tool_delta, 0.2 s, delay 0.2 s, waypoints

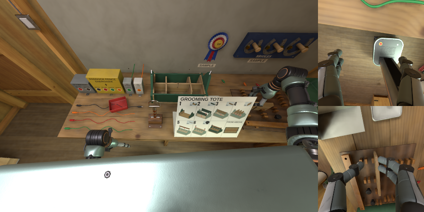R 606 593 378, 1 100 3, 13 -3 99, 32, tips 0 -25 145, 12 24 146, -12 24 147. L -268 713 116, 0 100 0, 100 0 6, 126, tips 0 75 145, 12 -74 147, -12 -74 147. Base. Camera 742, 0 87 50, 100 0 0

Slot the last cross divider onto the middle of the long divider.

R503500499t500500500i500500500m500500500 L501497501499500500500 B495484506
